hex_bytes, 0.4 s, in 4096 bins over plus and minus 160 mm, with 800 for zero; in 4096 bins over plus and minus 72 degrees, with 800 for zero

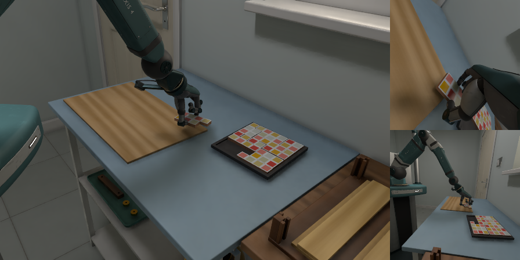R 1 469 822, 18 98 -12, 55 0 84, 28, tips 16 18 107, 17 76 108, 6 45 63. Base. Camera 518, 1 52 86, 100 -2 0

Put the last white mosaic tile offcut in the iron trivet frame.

38E7C996983480A8F7DFE800800800800800800800800800800800800
